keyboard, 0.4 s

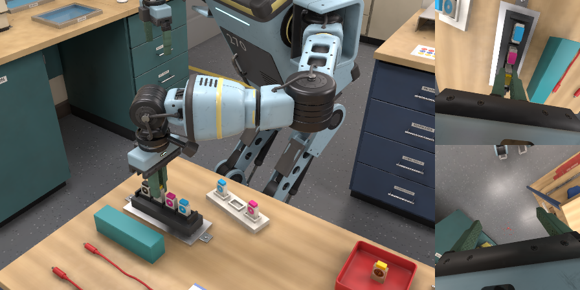R -176 514 1273, 0 100 0, 53 0 -85, 110. L -131 649 772, 0 100 0, -59 0 -81, 11. Camera 724, 0 57 82, 100 0 0

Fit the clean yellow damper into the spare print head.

L> f6 x11
